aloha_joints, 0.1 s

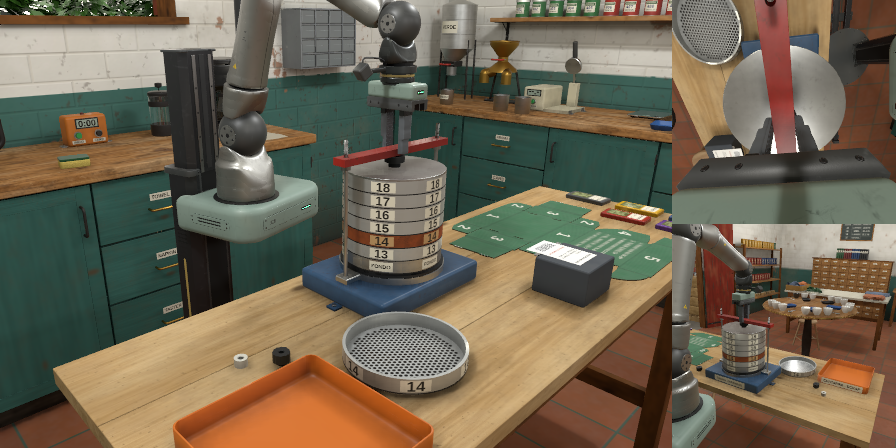R joints 0 10 -8 105 1 64 96, 482 -55 293, 0 0 -100, -97 25 0, 29. Torso joints 519. Base. Camera 961 -1010 512, -51 79 -34, 84 54 0
[0.002, 0.177, -0.137, 1.840, 0.026, 1.126, 1.678, 0.27, 0.519, 0.000, 0.000, 0.000]

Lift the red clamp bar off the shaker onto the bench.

[0.000, 0.162, -0.138, 1.809, 0.024, 1.170, 1.680, 0.17, 0.519, 0.000, 0.000, 0.000]
